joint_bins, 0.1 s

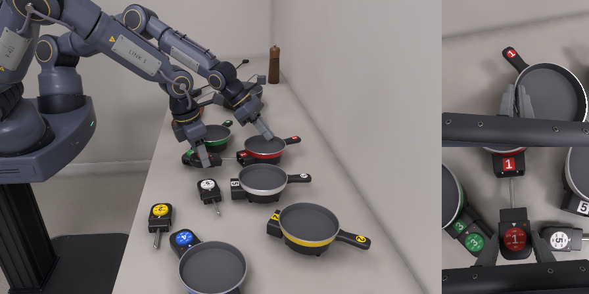R joints 8 43 9 94 -38 36 4, 553 -205 879, 21 8 -97, 36 -93 0, 49. L joints -19 79 1 45 -32 24 17, 750 -82 876, 59 -26 -76, -38 -92 2, 6. Torso joints 533. Camera 599 -996 1335, 1 88 -47, 100 -3 -4

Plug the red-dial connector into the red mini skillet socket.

128 129 128 126 128 128 128 91 128 128 128 128 128 128 128 0 128
